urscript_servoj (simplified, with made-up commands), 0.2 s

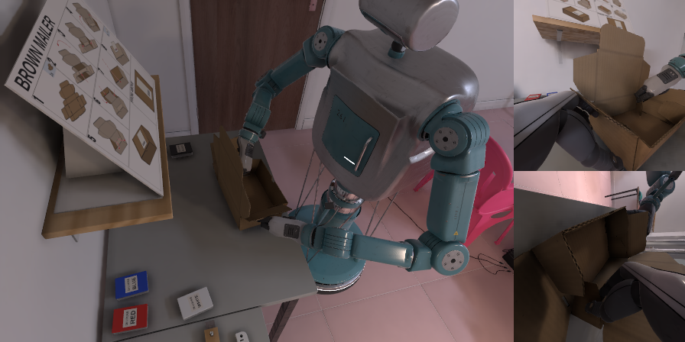R joints 26 39 -43 123 24 -58 -37, 479 -139 53, 64 -21 -74, 21 97 -9, 0, tips 20 36 125, 17 49 124, 7 45 63. L joints 14 34 -25 111 70 -42 9, 438 78 63, -10 -72 -69, -92 33 -22, 54, tips 15 0 125, 13 -95 125, 6 -43 74. Torso joints 280. Base. Camera 776 473 822, -38 -56 -73, -87 48 9
right: servoj([0.4581, 0.6725, -0.7447, 2.1421, 0.4109, -1.0190, -0.6520])
right: rq_move(255)
right: set_thumb([0.020, 0.036, 0.125])
right: set_index([0.017, 0.049, 0.124])
right: set_middle([0.007, 0.045, 0.063])
left: servoj([0.2422, 0.5870, -0.4395, 1.9378, 1.2137, -0.7362, 0.1657])
left: rq_move(111)
left: set_thumb([0.015, 0.000, 0.125])
left: set_index([0.013, -0.095, 0.125])
left: set_middle([0.006, -0.043, 0.074])
set_torso([0.280])
set_base([0.000, 0.000, 0.0000])

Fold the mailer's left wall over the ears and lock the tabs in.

right: servoj([0.4561, 0.6624, -0.7562, 2.1358, 0.4214, -1.0038, -0.6561])
right: set_thumb([0.019, 0.067, 0.111])
right: set_index([0.022, 0.027, 0.112])
left: servoj([0.2838, 0.5412, -0.4715, 2.0184, 0.8959, -0.9057, 0.4274])
left: rq_move(96)
left: set_index([0.018, -0.107, 0.123])
set_torso([0.279])
set_base([0.000, 0.000, -0.0003])
